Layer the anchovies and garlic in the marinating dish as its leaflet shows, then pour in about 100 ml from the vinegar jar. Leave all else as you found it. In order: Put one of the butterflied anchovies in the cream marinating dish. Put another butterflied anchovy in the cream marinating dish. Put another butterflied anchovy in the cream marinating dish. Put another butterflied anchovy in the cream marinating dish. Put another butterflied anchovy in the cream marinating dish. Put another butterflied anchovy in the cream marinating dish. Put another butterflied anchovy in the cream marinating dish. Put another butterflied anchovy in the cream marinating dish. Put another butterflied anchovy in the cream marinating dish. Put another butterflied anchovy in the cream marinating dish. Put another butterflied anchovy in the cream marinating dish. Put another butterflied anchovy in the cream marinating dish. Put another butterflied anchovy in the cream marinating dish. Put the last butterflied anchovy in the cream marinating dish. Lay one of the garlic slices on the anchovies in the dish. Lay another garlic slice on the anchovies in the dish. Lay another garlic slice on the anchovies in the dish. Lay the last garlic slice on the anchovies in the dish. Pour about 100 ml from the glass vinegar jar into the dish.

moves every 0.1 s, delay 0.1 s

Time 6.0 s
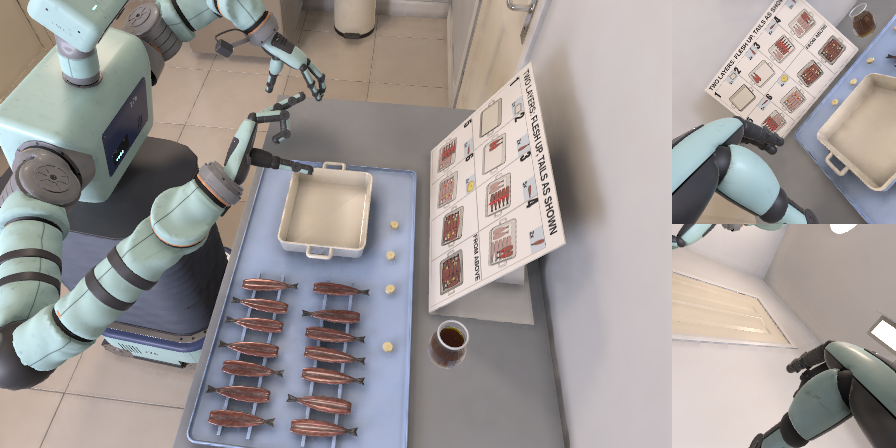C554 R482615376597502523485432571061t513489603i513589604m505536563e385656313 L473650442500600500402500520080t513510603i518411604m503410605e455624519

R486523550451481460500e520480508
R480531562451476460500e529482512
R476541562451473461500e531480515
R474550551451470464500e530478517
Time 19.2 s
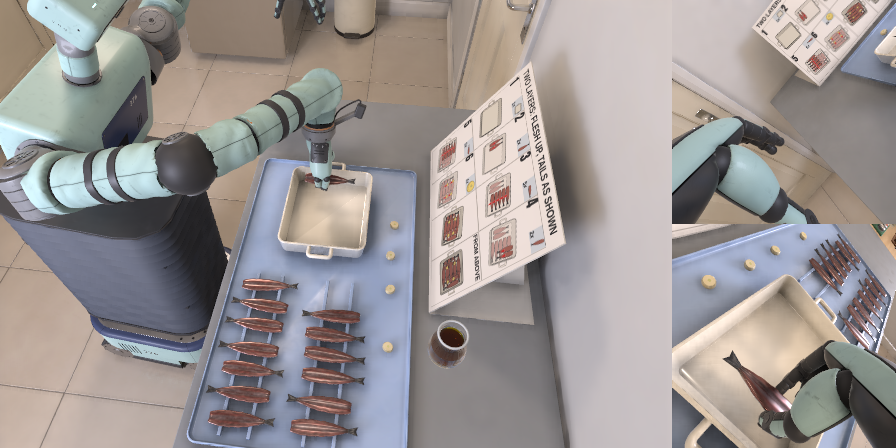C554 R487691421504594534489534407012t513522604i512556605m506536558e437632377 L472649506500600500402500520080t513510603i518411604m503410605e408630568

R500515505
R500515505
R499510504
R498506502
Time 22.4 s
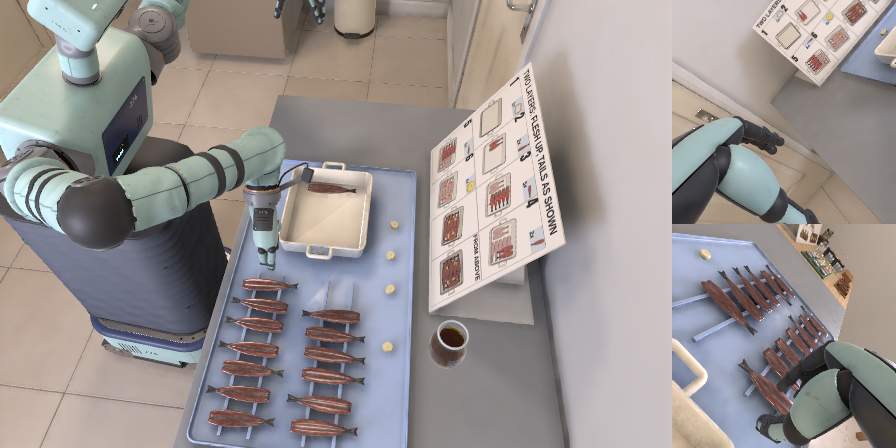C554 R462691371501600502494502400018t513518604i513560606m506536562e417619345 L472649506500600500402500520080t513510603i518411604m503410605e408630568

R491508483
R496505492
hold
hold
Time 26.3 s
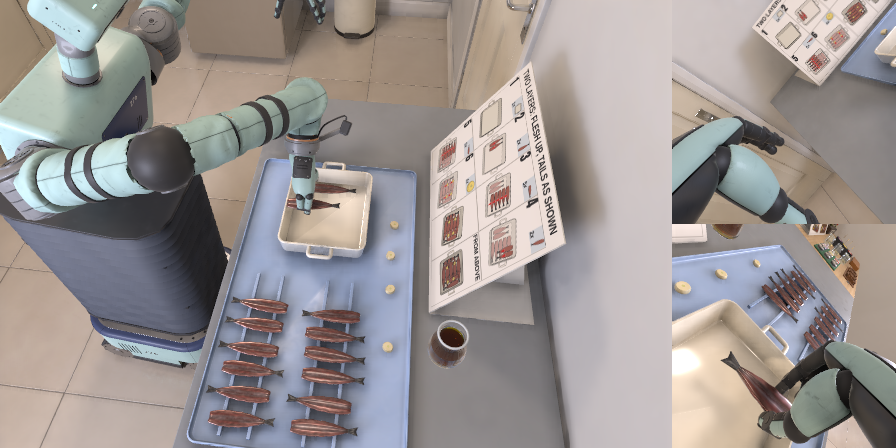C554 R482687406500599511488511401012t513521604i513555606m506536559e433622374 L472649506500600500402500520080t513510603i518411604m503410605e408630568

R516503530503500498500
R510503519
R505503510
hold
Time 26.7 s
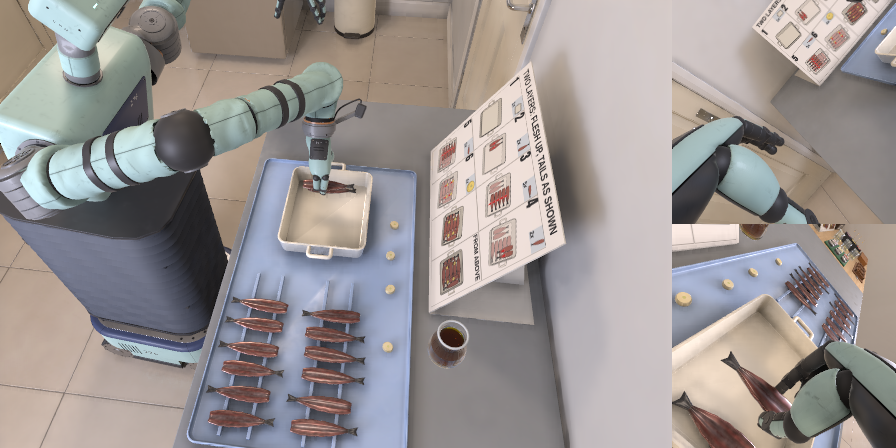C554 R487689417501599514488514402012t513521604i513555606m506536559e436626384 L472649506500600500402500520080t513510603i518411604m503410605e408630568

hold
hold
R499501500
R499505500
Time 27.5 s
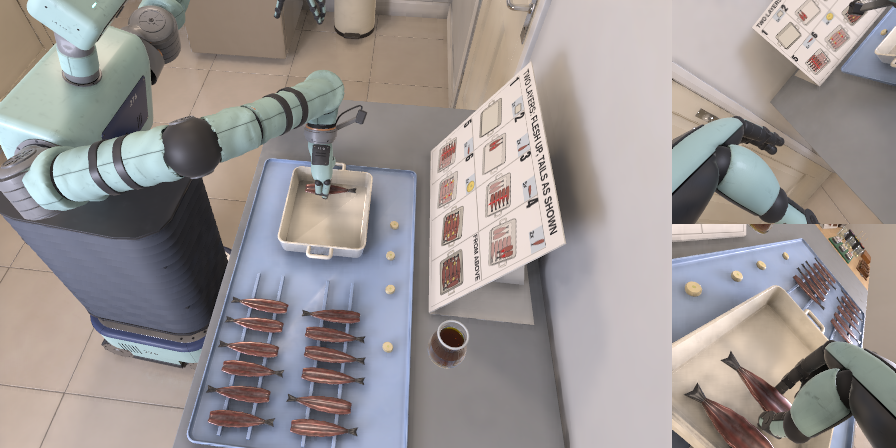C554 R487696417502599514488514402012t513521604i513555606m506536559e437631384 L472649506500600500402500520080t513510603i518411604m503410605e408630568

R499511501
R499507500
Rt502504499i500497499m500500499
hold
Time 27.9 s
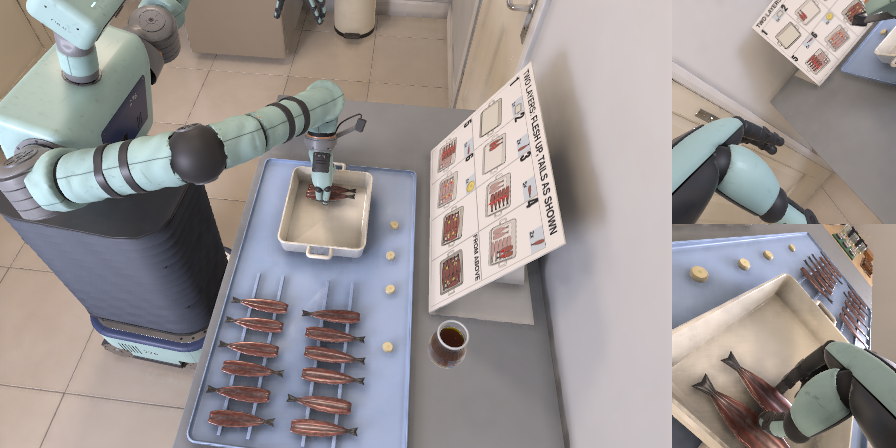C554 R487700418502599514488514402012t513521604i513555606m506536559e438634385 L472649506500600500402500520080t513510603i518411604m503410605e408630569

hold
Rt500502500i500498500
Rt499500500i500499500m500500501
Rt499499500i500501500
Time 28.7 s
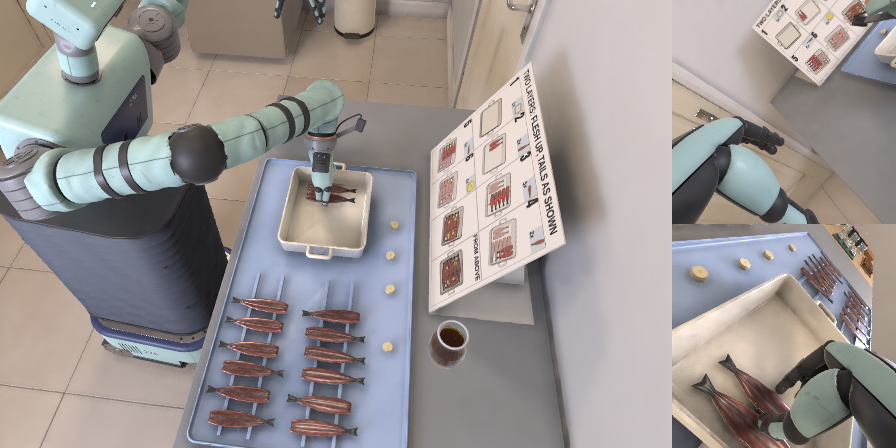C554 R487700418502599514488514402016t513519604i513558606m506536559e438634384 L472649506500600500402500520080t513510603i518411604m503410605e408630569

Rm500500502
R498495499
R498489498
R498480494m499500501
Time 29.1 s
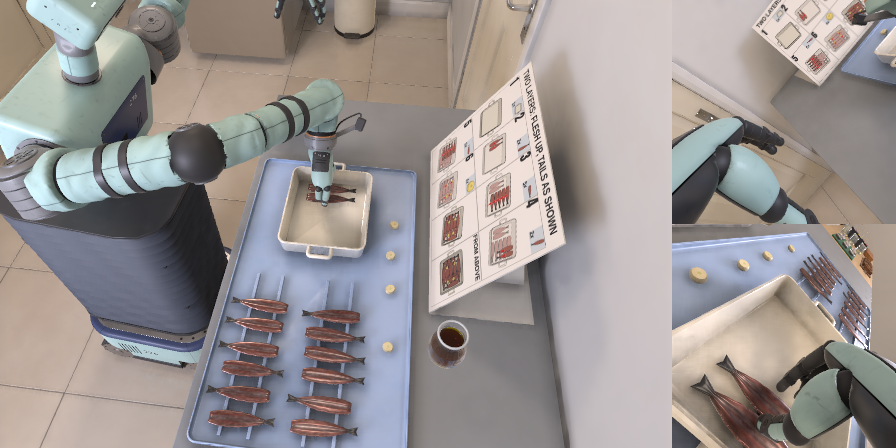C554 R487699418502599514488514402017t513518604i513560606m506536561e438633384 L472649506500600500402500520080t513510603i518411604m503410605e408630569

R498470487m499500501
R497473475499500501500
R497485460498500501500m500500501
R498495451498500500500
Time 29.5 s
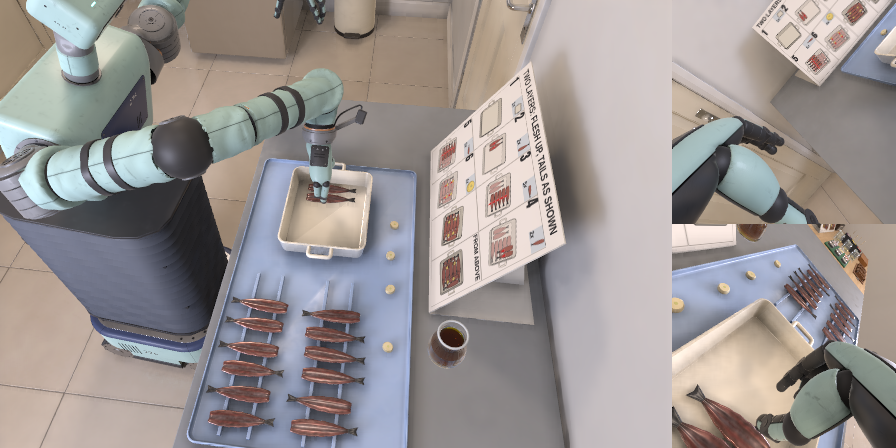C554 R487688410502599513488513402017t513518604i513560606m505536562e435626380 L471649507500600500402500520080t513510603i518411604m503410605e408629569

R498499448498500500500
R498500448498500501500
R498499449498500501500
R498499449498500500500e490503471
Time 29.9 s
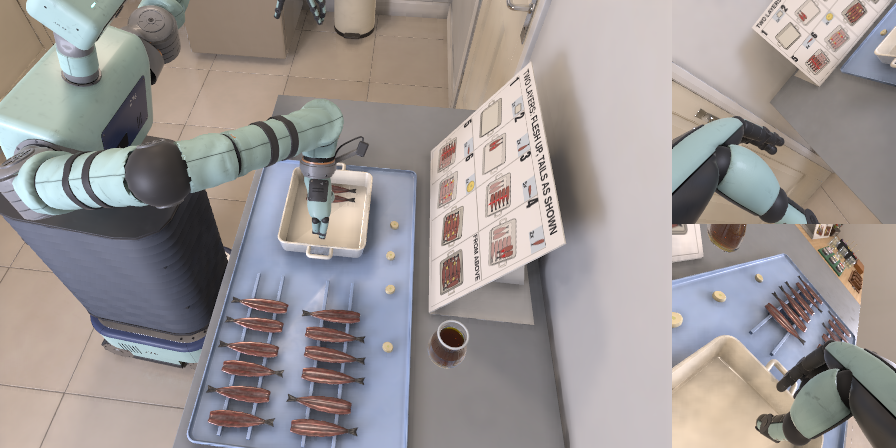C554 R487688387501599510489510401017t513518604i513560606m505536562e431623365 L472649506500600500402500520080t513510603i518411604m503410605e408630569

R497499449498500500500
R498499449498499500500
R498499450497499500500
R498499449497500500500
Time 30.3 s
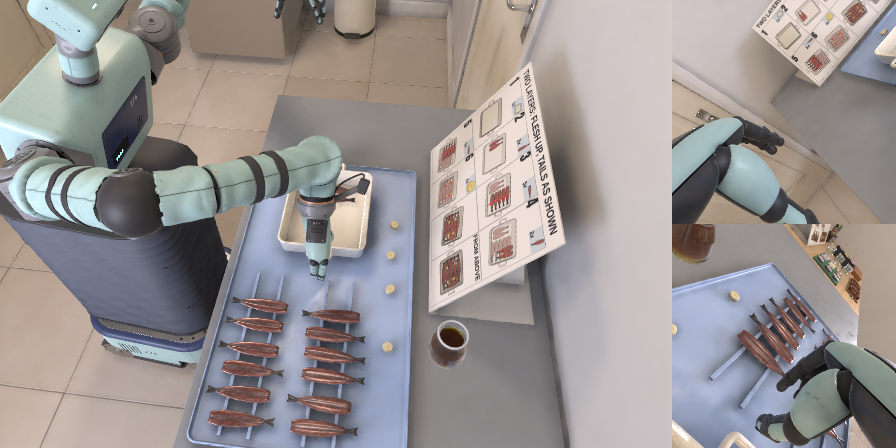C554 R487689364501600508489508401017t513518604i513560606m505536562e425623352 L472649506500600500402500520080t513510603i518411604m503410605e408630569

R498499449498500500500
R498499449498500500500
R498499449497500500500
R498499450
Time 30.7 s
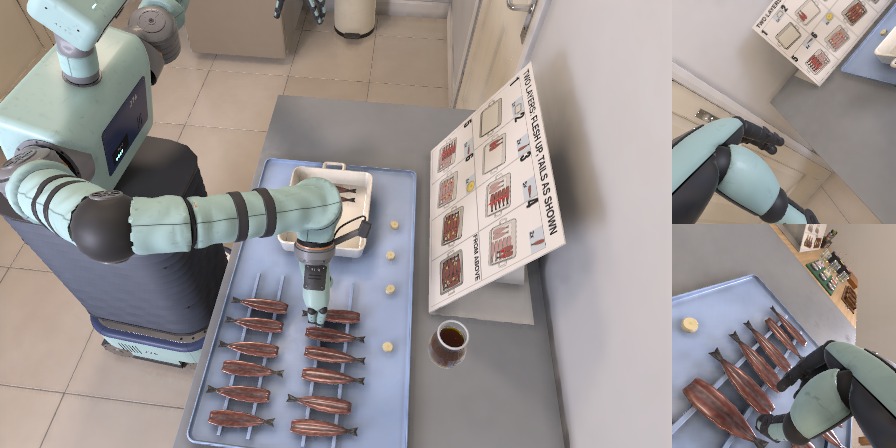C554 R487689342500600505489505401017t513518604i513560606m505536562e419624343 L472649506500600500402500520080t513510603i518411604m503410605e408630569

R497499450498500500500
R497499449498499500500
R498500450497499500500
R498502453
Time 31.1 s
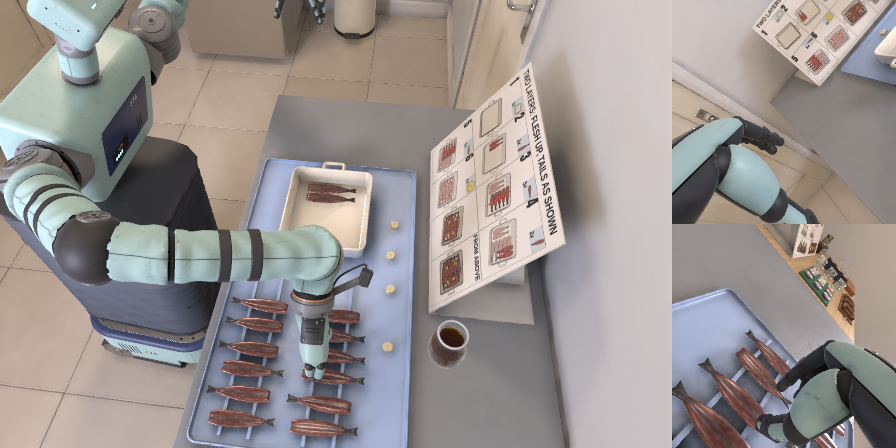C554 R486689316499600502490501400017t513518604i513560606m505536562e415628336 L471649506500600500402500520080t513510603i518411604m503410605e408630569

R498506457498500499500
R499508466
R499508478
R499505488
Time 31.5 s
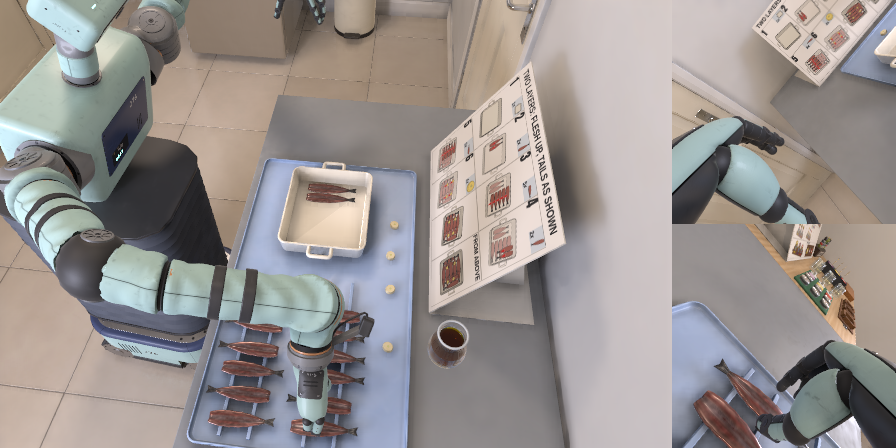C554 R486693301500600500490500400017t513518604i513560606m505536562e414632333 L472649506500600500402500520080t513510603i518411604m503410605e408630569

hold
hold
hold
hold
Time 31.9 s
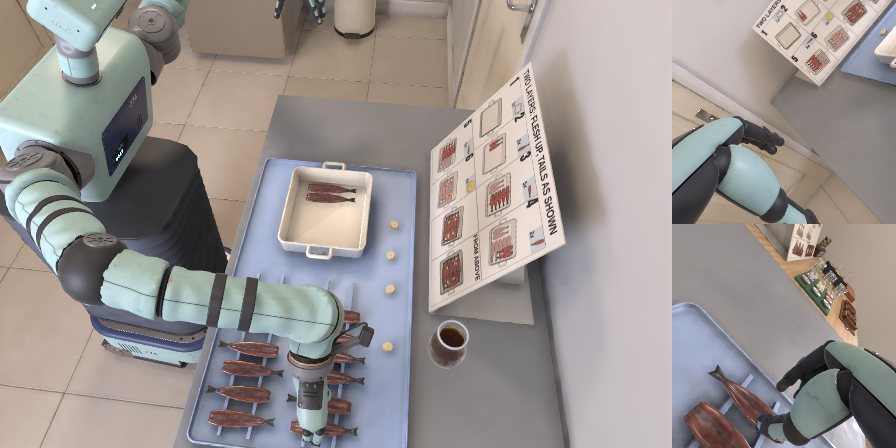C554 R486694300500600500490500400017t513518604i513560606m505536562e415634333 L472649506500600500402500520080t513510603i518411604m503410605e408630569

hold
hold
R499499501
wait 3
R498502501
R498506501
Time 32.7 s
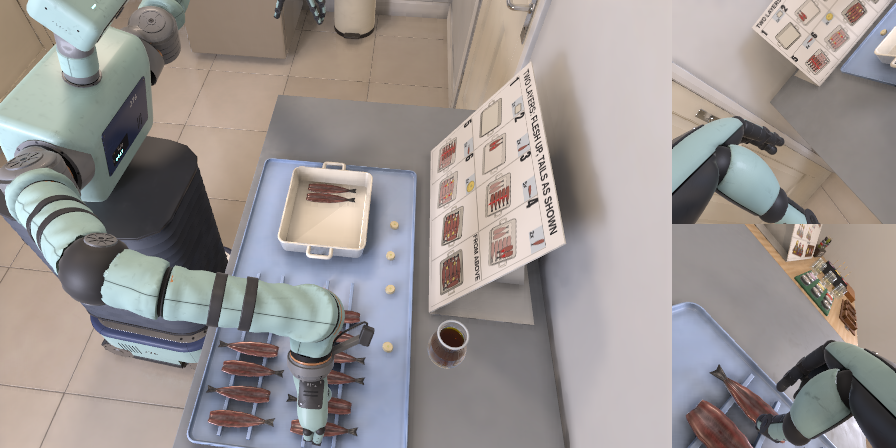C554 R486694300500600500490500400017t513518604i513560606m505536562e415634333 L472649506500600500402500520080t513510603i518411604m503410605e408630569

R499510500
R499514500
R498512500
R498507501
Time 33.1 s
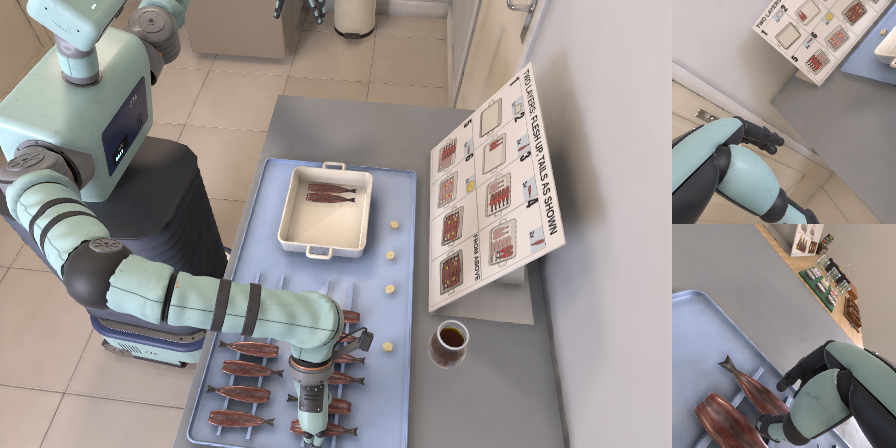C554 R486700300500600500490500400017t513518604i513560606m505536562e415636333 L472649506500600500402500520080t513510603i518411604m503410605e408630569

R499503501
hold
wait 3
Rt500505500i500495500
R498498500
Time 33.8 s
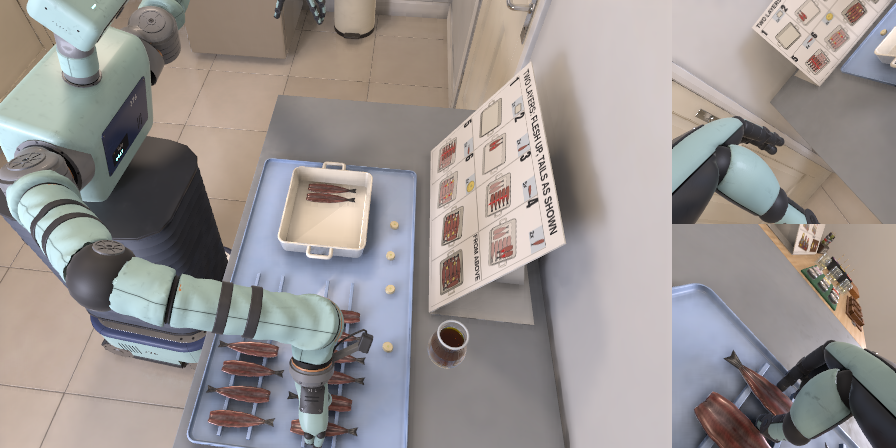C554 R486701300500600500490500400017t513519604i513560606m505536562e416637332 L472649506500600500402500520080t513510603i518411604m503410605e408630569

Rt500501500i500497499
Rt500503500i501496499m500500499
R499495500t500503499m500500498
R499489500t500504499
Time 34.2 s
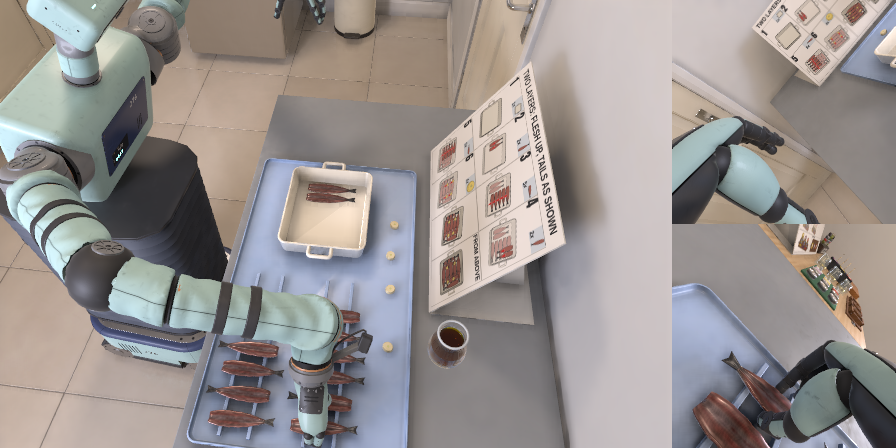C554 R486701300500600500490500400012t513521605i513556605m505536562e415637332 L472649506500600500402500520080t513510603i518411604m503410605e408630569

R499479502500501500500i500497499m500500498
R499468505500502500500m500500498
R500468515501507499500
R502478532503515498500
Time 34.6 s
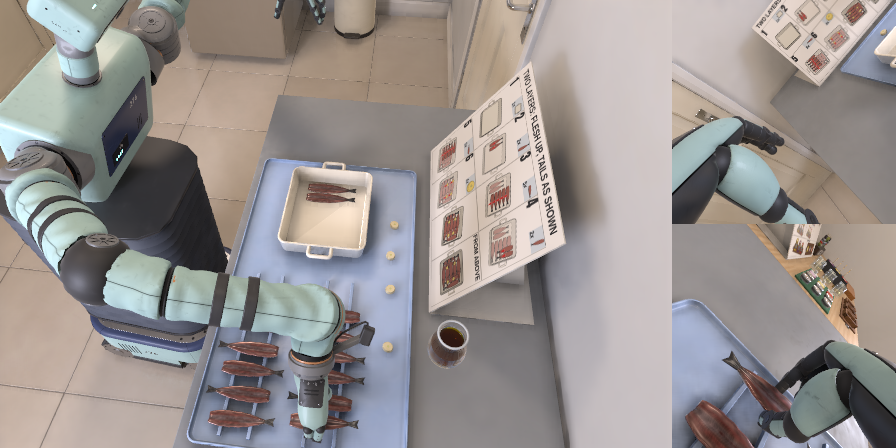C554 R486691302501600500487500401012t513522604i513556605m505536559e415631334 L472649506500600500402500520080t513510603i518411604m503410605e408630569

R504488544505521498500
R505495549505523498500
R504499550505524498500
R504499550505524498500
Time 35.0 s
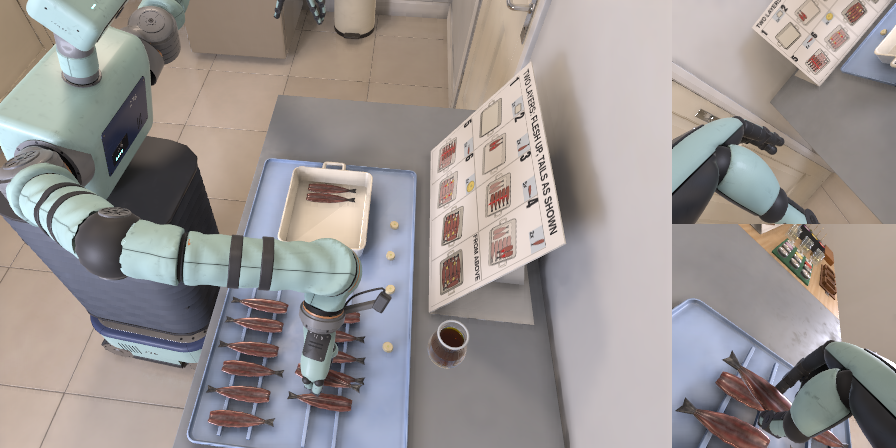C554 R488687318505600505462506408012t513522604i513556605m505536559e421629341 L472649506500600500402500520080t513510603i518411604m503410605e408630568

R504499549505524498500
R503499550506524497500
R503500550505524497500
R503500550504524497500
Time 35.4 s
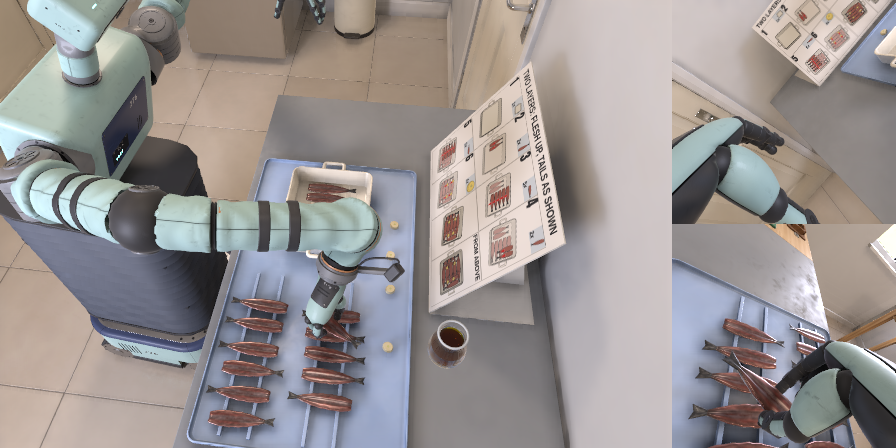C554 R491687340511599509432515428012t513522604i513556605m505536559e428630351 L472649506500600500402500520080t513510603i518411604m503410605e408630569

R503500550503524496500
R503499550503524495500
R503499550503524494500e510511515
R503500550502524495500e510513517
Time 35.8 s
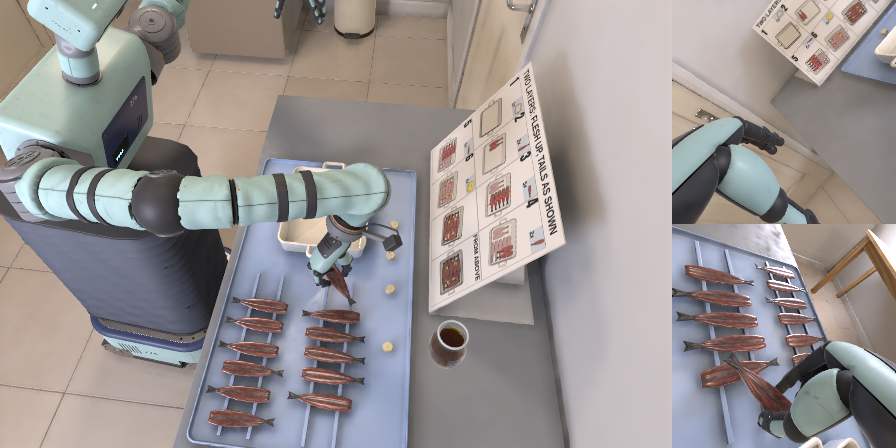C554 R493687362521598507412522458012t513522604i513556605m505536559e432632359 L472649506500600500402500520080t513510603i518411604m503410605e408630569

R503500549502524495500e510513518
R504501549502523495500
R504501547502521495500
R502502544502518496500
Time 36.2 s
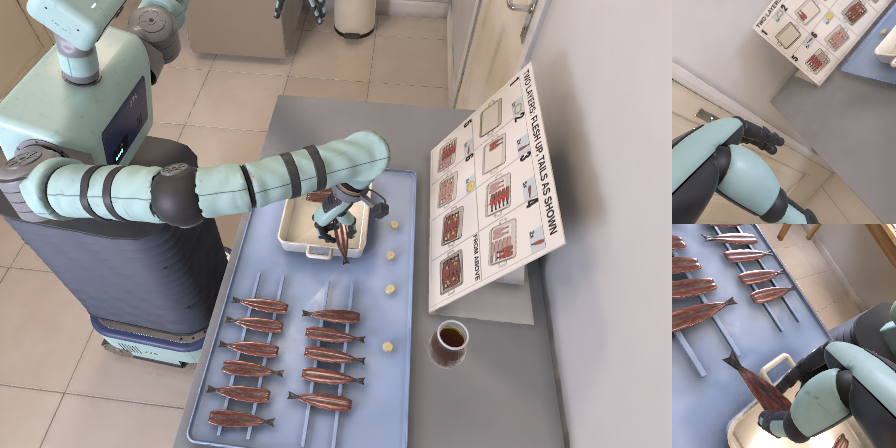C554 R496687387531595499405531496012t513522604i513556605m505536559e437637369 L472649506500600500402500520080t513510603i518411604m503410605e408630569

R501503535502512497500
R501504522501505498500
R500503511501502499500
R499500504
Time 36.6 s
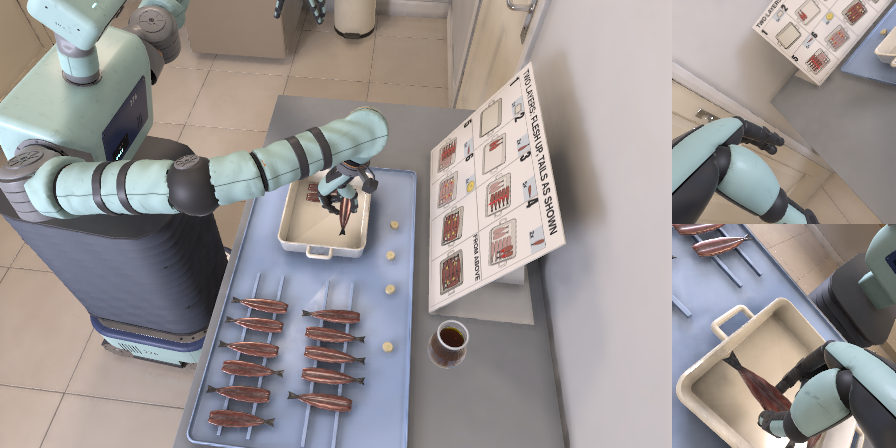C554 R497689400534594495407534511012t513522604i513556605m505536559e438640374 L472649507500600500402500520080t513510603i518411604m503410605e408630569

hold
hold
hold
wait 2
R497499498
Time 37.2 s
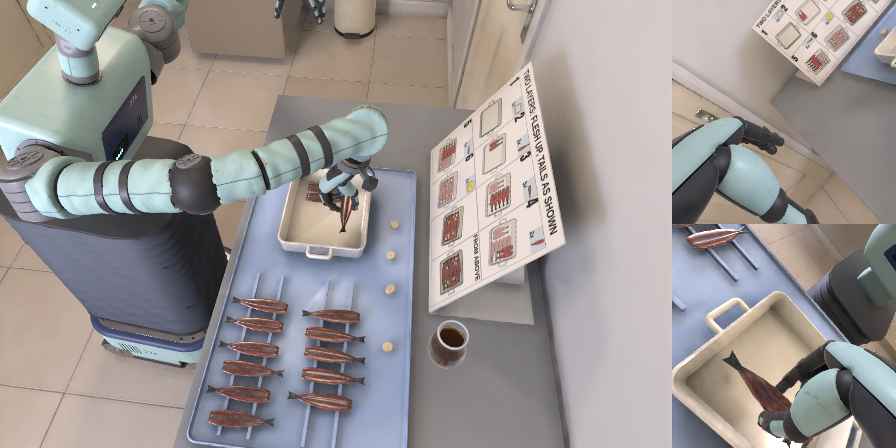C554 R497689401534594496407534512012t513522604i513556605m505536559e439640374 L472649506500600500402500520080t513510603i518411604m503410605e408630569

hold
hold
hold
R499501499
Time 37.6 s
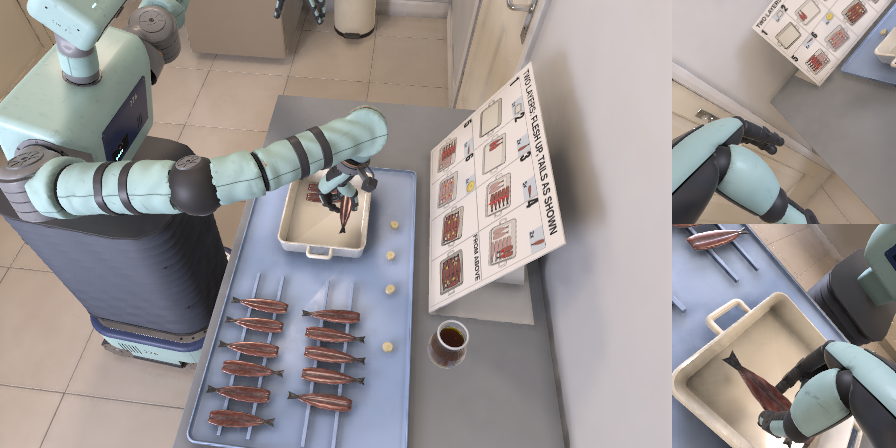C554 R497689401534594496407534512012t513522604i513556605m505536559e439640374 L472649506500600500402500520080t513510603i518411604m503410605e408630569

R500505498
R501510498
R502514498
R504515497
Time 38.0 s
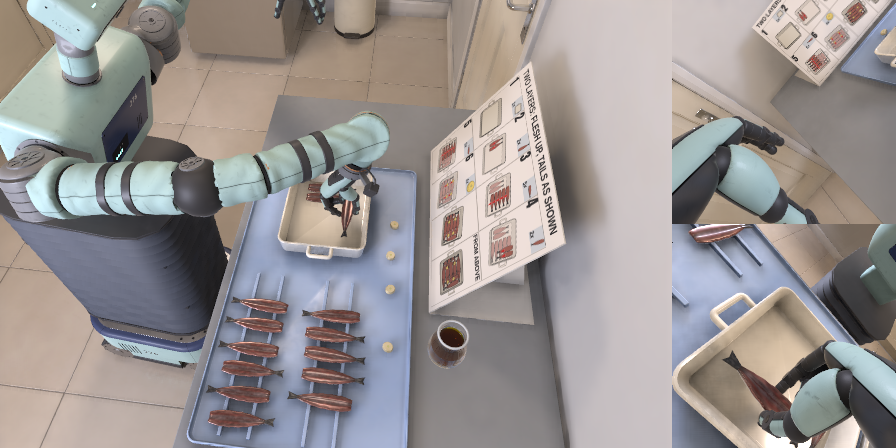C554 R499694400534594496407534512012t513522604i513556605m505536559e439643375 L472649506500600500402500520080t513510603i518411604m503410605e408630569

R504514498
R502511499
R500506499
hold
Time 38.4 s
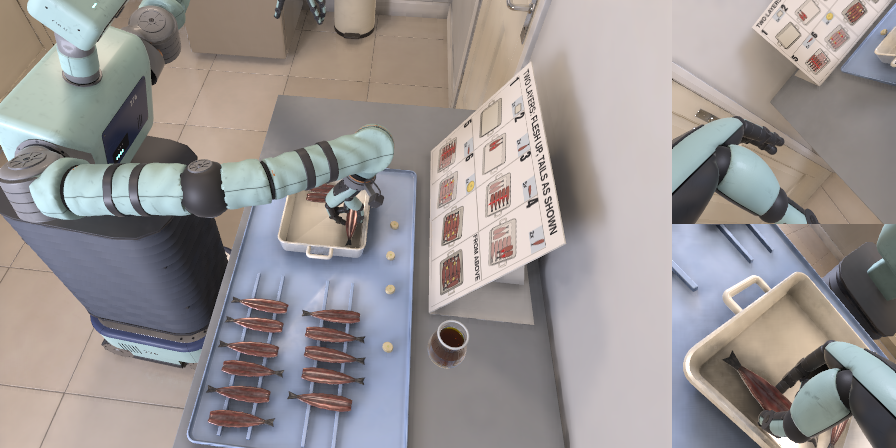C554 R501699400534594496407534512012t513522604i513556605m505536559e440646377 L472649506500600500402500520080t513510603i518411604m503410605e408630569

R498499499
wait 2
Rt501502500i500498500
Rt500501500i500499500
Rt500499500i500501500
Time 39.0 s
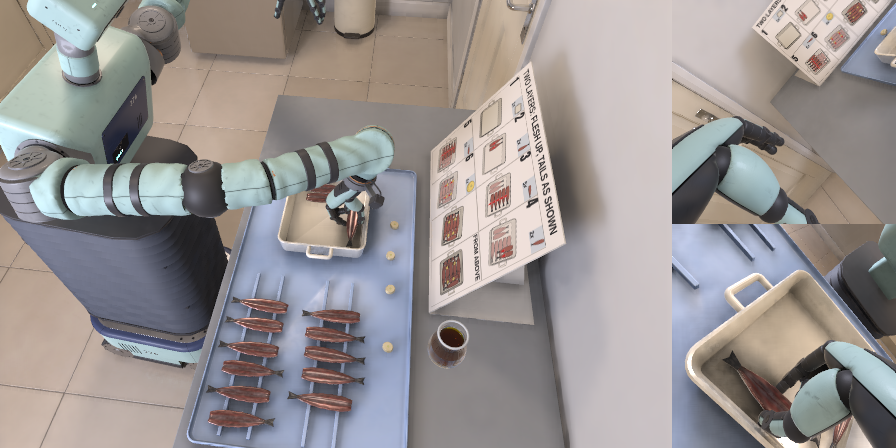C554 R501699400534594496407534512012t513522604i513556605m505536559e440647378 L472649506500600500402500520080t513510603i518411604m503410605e408630569

Rt500499500i500502500
Rt500498500i500502500
Rt500499500
R497498499
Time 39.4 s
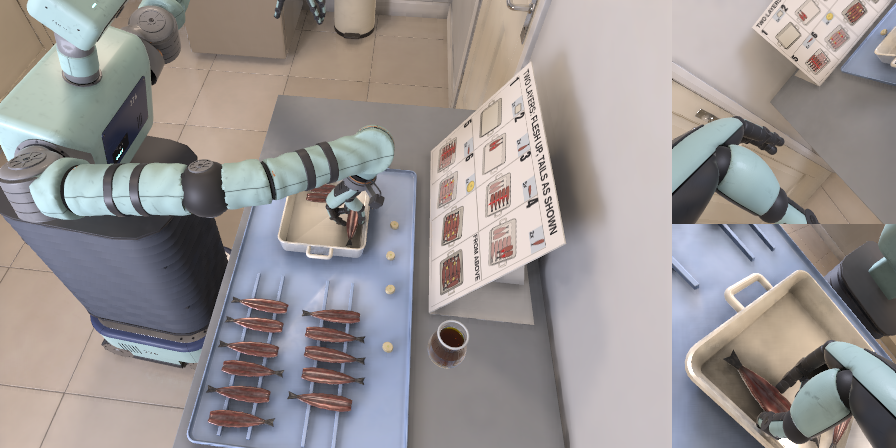C554 R501699400534594496407534512014t513520604i513557605m505536559e440647378 L472649506500600500402500520080t513510603i518411604m503410605e408630569

R495493499i500502500
R493486499500499500500
R489475498500497500500t500499500m500500502
R487469494500493501500m500500503
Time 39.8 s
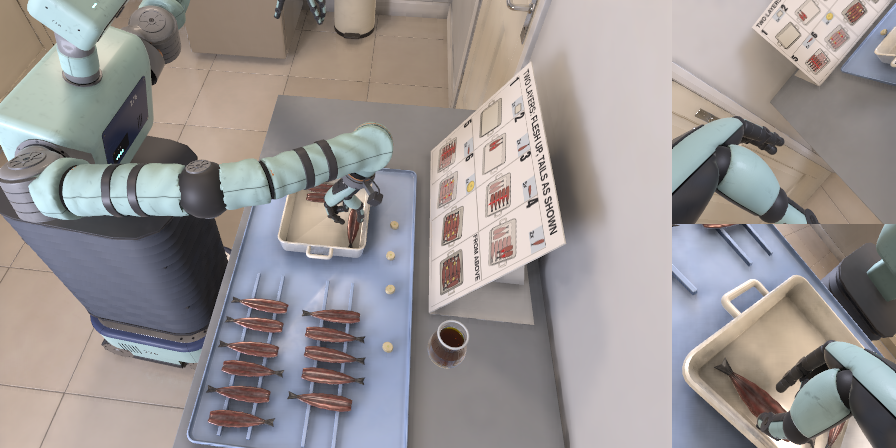C554 R500696400534594496407534511015t513520604i513559605m505536559e440645376 L472649506500600500402500520080t513510603i518411604m503410605e408630569

R489479485499485504500i500501500
R493493477498478506500
R496499473498474506500
R497499472499473506500m500500501
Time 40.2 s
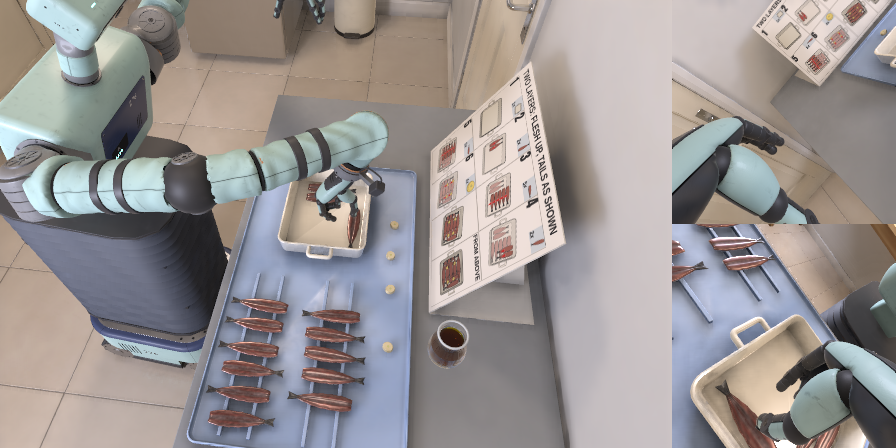C554 R496688394530595501405530490016t513519604i513560605m505536561e438637373 L471649506500600500402500520080t513510603i518411604m503410605e408630569

R497499472498473506500
R497499473498474505500
R496499473498474505500
R496499473497473505500
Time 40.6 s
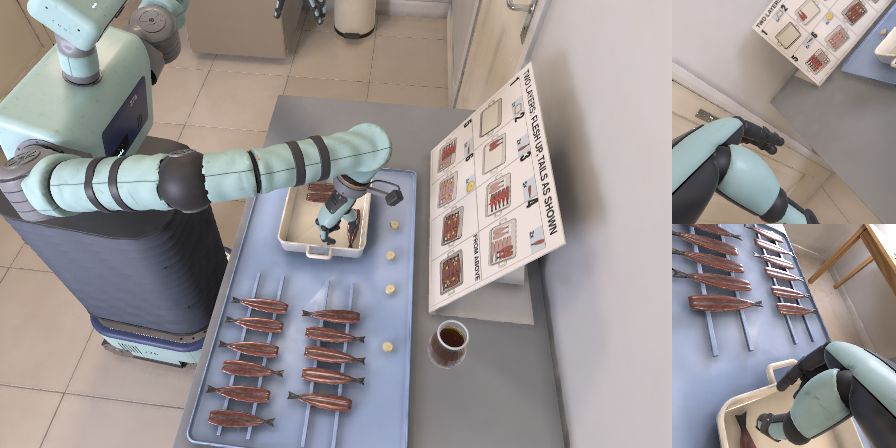C554 R495689382519598509415521452017t513519604i513560605m505536562e437634371 L472649506500600500402500520080t513510603i518411604m503410605e408630569

R496500474495473504500
R497500474494474503500
R497499473495474502500
R496499474495474502500
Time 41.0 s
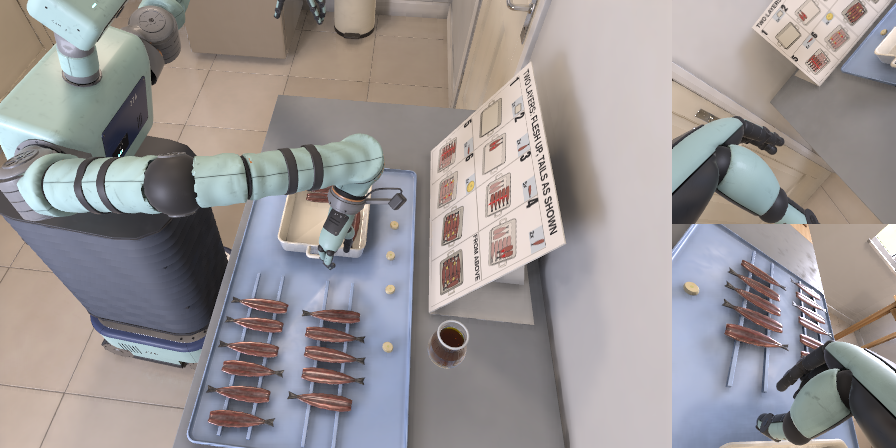C554 R494689371508599509440512421017t513519604i513560605m505536562e434630366 L472649506500600500402500520080t513510603i518411604m503410605e408630569

R496499474494474503500
R497500474494474503500
R497504472496478502500e491501478
R496508471497484501500e491506477
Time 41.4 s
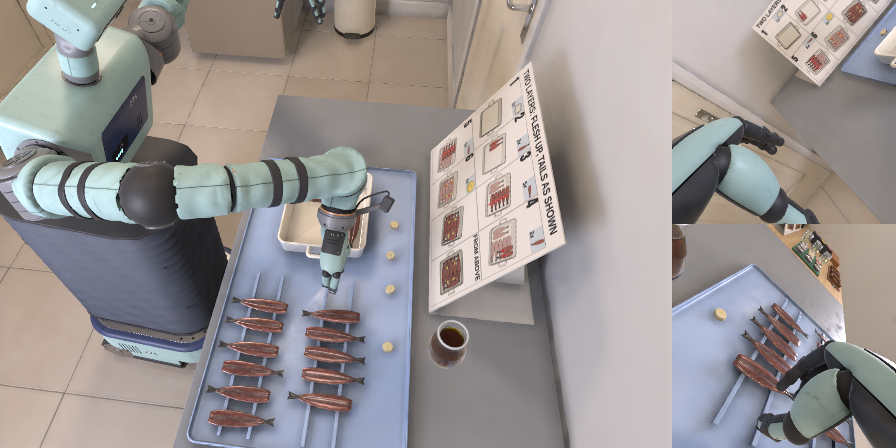C554 R493689359502600503477503403017t513519604i513560605m505536562e429626357 L472649506500600500402500520080t513510603i518411604m503410605e407630569

R496509476498491501500
R497507484
R498503492
R499500498
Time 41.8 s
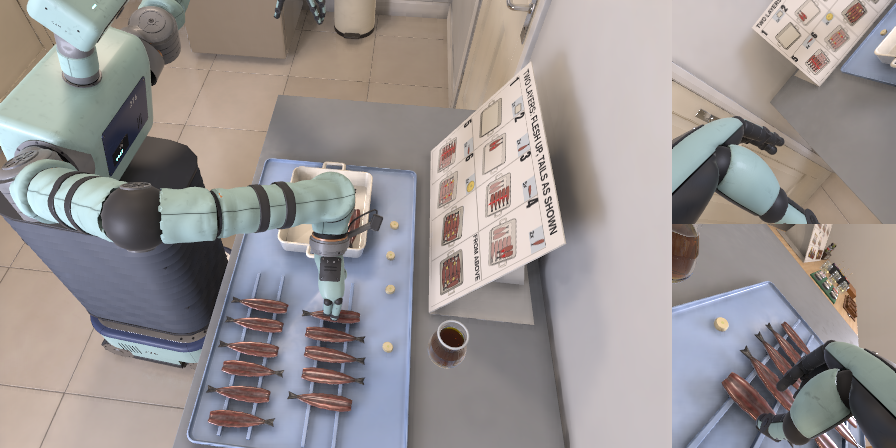C554 R492694349500600500493500400017t513519604i513560605m505536562e426628349 L472649506500600500402500520080t513510603i518411604m503410605e408630569

hold
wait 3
R499498500
hold
hold
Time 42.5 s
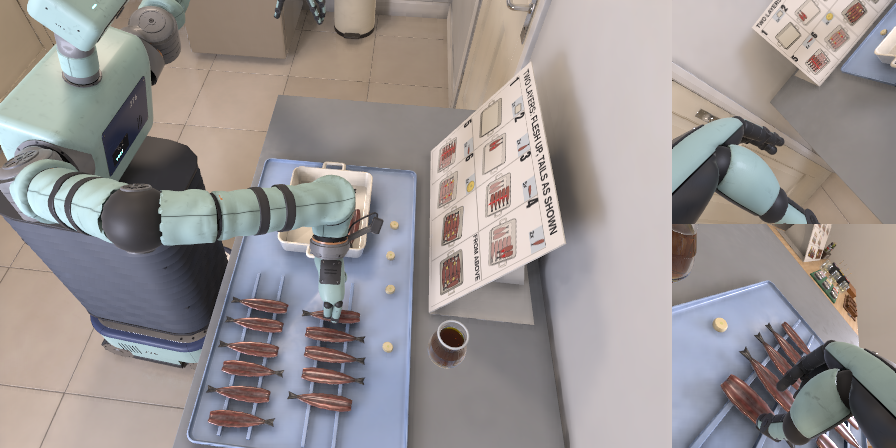C554 R493694348500600500492500400017t513519604i513560605m505536562e426628349 L472649506500600500402500520080t513510603i518411604m503410605e408630569

R499502500
R499506500
R499511500
R499514500
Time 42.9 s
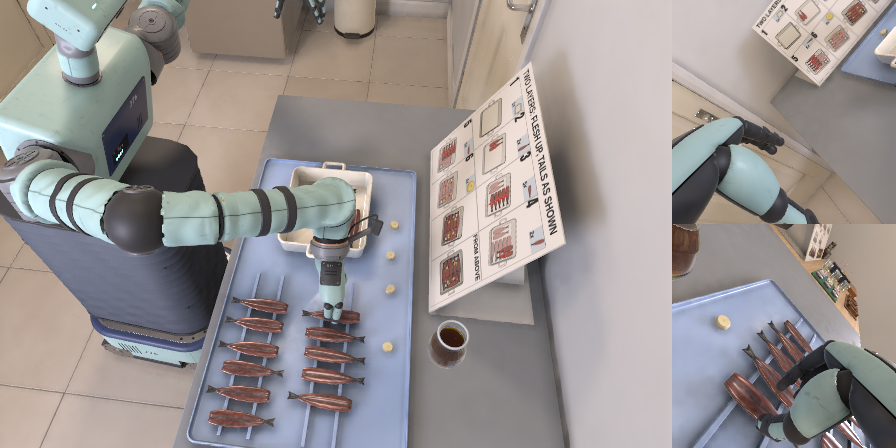C554 R493696349500600500492500400017t513519604i513560605m505536562e426629349 L472649506500600500402500520080t513510603i518411604m503410605e408630569

R499512500
R499508499
R498503499
hold
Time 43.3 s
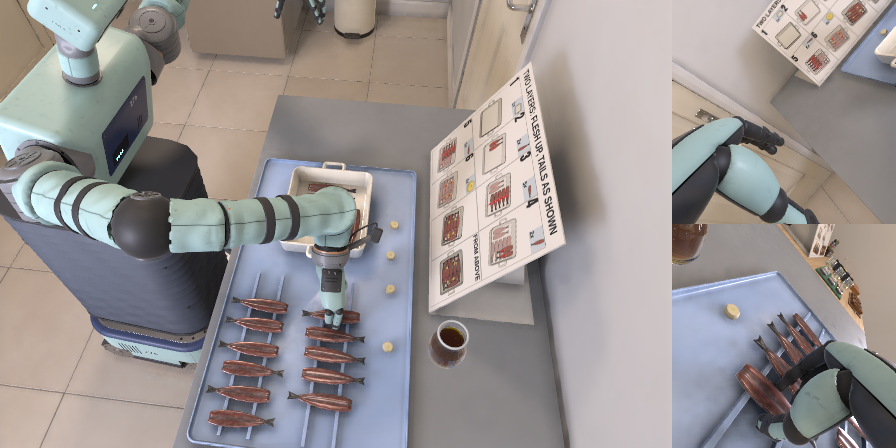C554 R493701349500600500492500400017t513519604i513560605m505536562e427632349 L472649506500600500402500520080t513510603i518411604m503410605e408630569

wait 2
Rt500503500i500499500
Rt500504500i500497500
hold
Ri499497500
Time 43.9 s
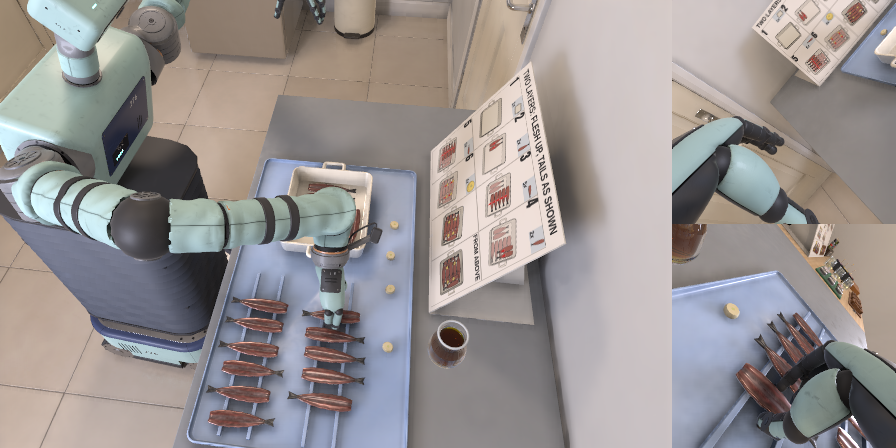C554 R493701349500600500492500400014t513521604i513559605m505536562e427632349 L472649506500600500402500520080t513510603i518411604m503410605e408630569

Rt500502500i500498500
Rt500503499m500500498
R499498500t500504499i501497499
R499491500i500497499m500500498
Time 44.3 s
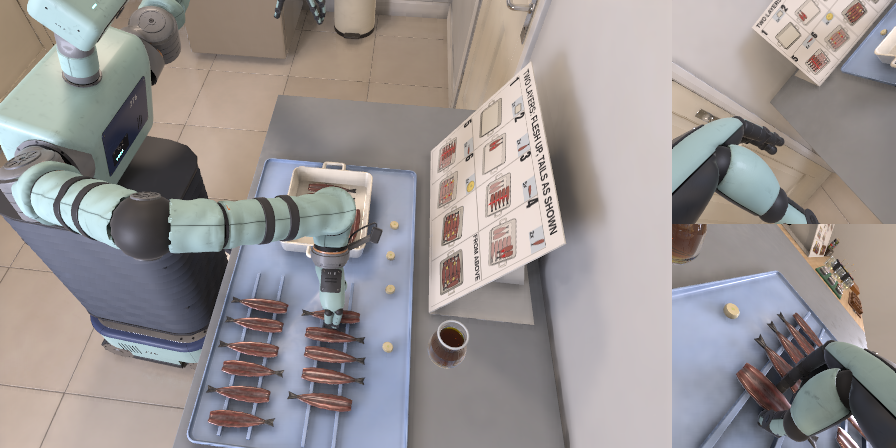C554 R493701349500600500492500400012t513522604i513558605m505536562e427632349 L472649506500600500402500520080t513510603i518411604m503410605e408630569

R499483500500499500500m500500498
R498471502501497500500
R496463507502493500500m500501498
R493472517503485501500
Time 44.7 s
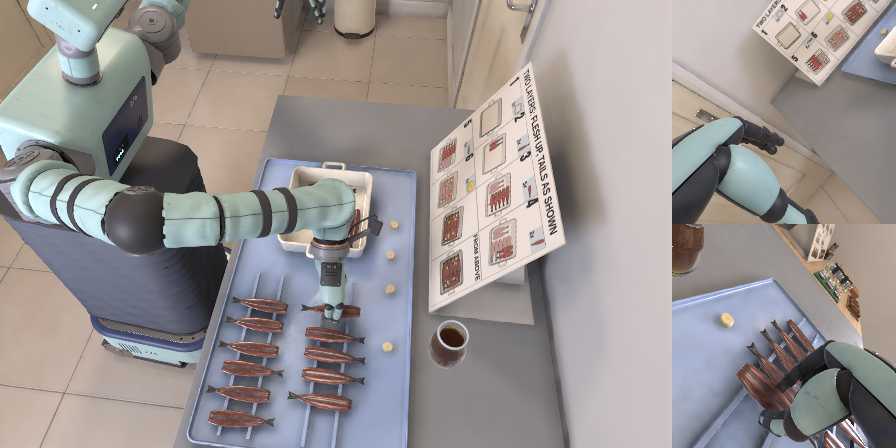C554 R493694349500600500494500400011t513523604i513557605m505536559e426628349 L472649506500600500402500520080t513510603i518411604m503410605e408630569

R492488526505477502500
R492496529506473502500
R491498530507472502500
R491499531507471502500
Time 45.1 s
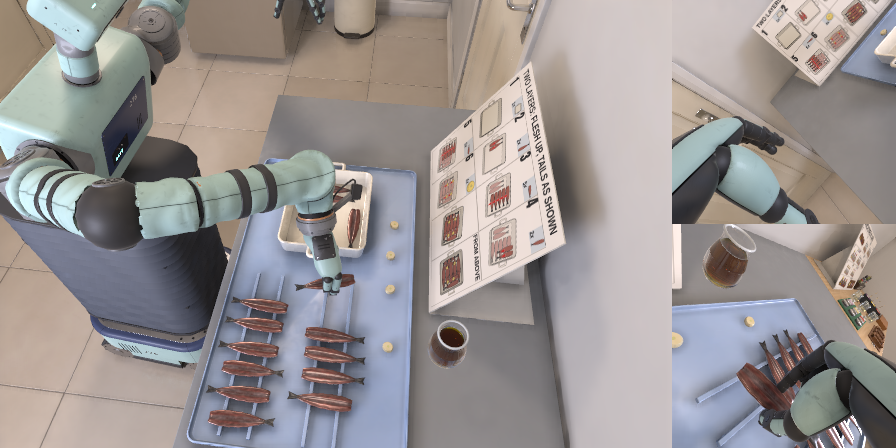C554 R490687360497600506525507404012t513523604i513557605m505537558e420622346 L471649506500600500402500520080t513510603i518411604m503410605e408630569

R491499530507472503500
R491499531506472504500
R492499531505472504500
R492500531505472505500
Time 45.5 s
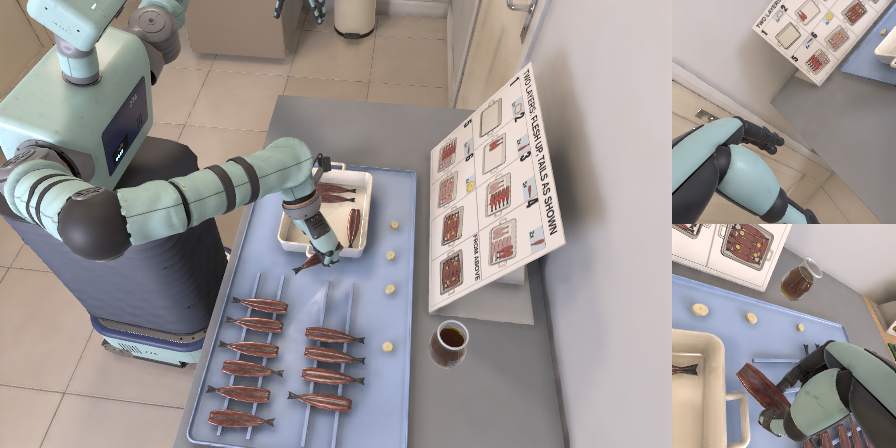C554 R485687375487598512567518428012t513523604i513557605m505537558e417622342 L471649506500600500402500520080t513510603i518411604m503410605e408630569

R492500532505472506500
R492499532504472506500
R492499532504472506500
R491501532504475506500
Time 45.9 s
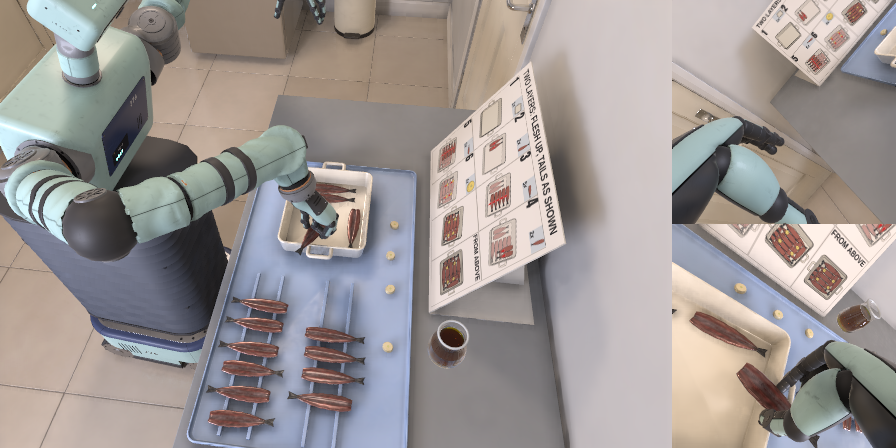C554 R482687388475596509587526458012t513523604i513557605m505537558e418623343 L472649506500600500402500520080t513510603i518411604m503410605e408630568

R492502531503479505500
R493504525502487503500
R494504517501495501500
R496502508
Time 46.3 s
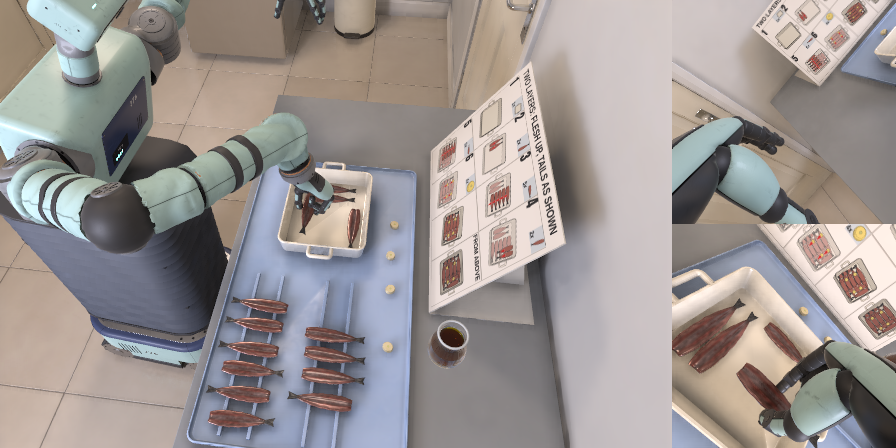C554 R479688401466594504593534488012t513523604i513557605m505537558e422624347 L472649506500600500402500520080t513510603i518411604m503410605e408630568

hold
R499499499
hold
R499499499
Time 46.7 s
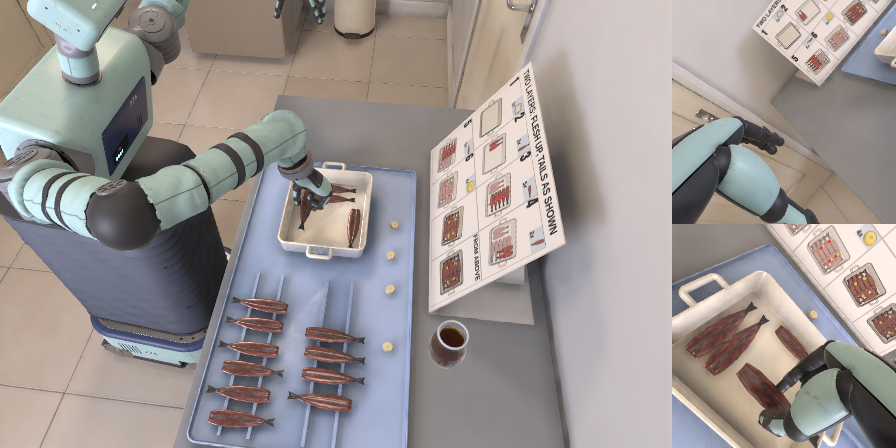C554 R478689403466594504593534488012t513523604i513557605m505537558e423625348 L472649506500600500402500520080t513510603i518411604m503410605e408630569

R498501499
R497504499t499502500
R495509500
R493514500
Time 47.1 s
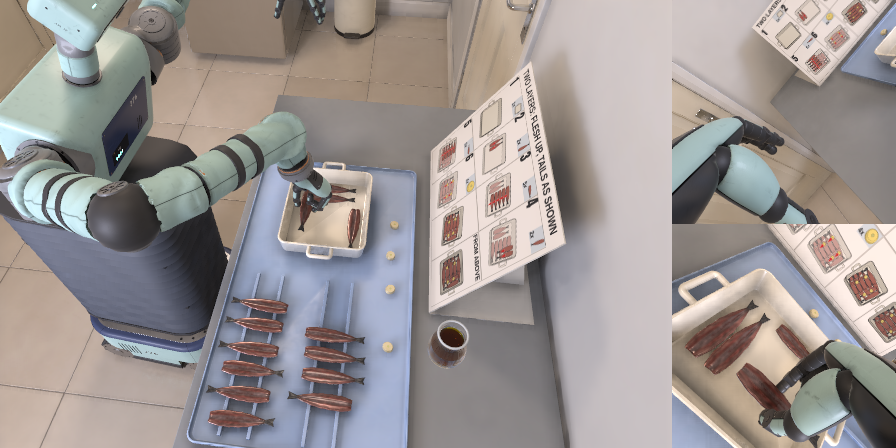C554 R477691403466594504593534488012t513523604i513557605m505537558e423626347 L472649506500600500402500520080t513510603i518411604m503410605e408630569

R492515500
R493514499
R495511500
R496506500
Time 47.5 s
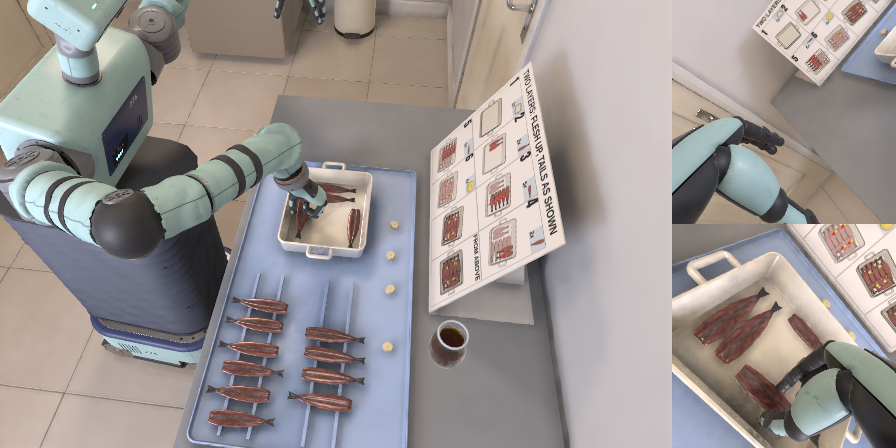C554 R475697403466594504593534488012t512523605i513557605m505537558e424628346 L472649506500600500402500520080t513510603i518411604m503410605e408630569

R497502500
hold
hold
R499499499t500502500i500499500
